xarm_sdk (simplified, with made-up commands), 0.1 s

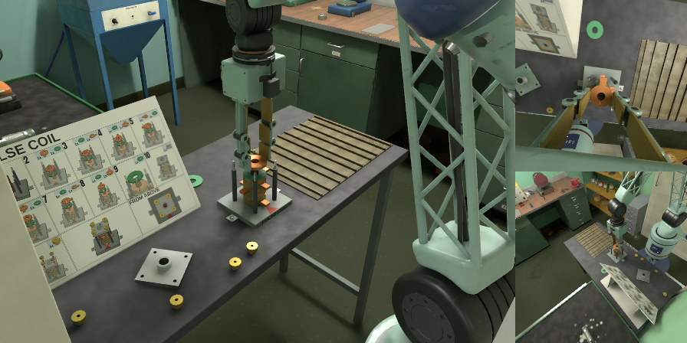R 533 -244 147, -1 -1 -100, -20 -98 1, 56. Base. Camera 57 509 693, 44 -71 -55, -85 -53 0
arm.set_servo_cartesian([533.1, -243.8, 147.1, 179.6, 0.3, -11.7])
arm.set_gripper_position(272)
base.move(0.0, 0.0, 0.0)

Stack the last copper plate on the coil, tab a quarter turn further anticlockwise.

arm.set_servo_cartesian([533.5, -243.2, 145.6, 180.0, 0.1, -11.7])
arm.set_gripper_position(222)
base.move(-0.1, -0.1, 0.0)
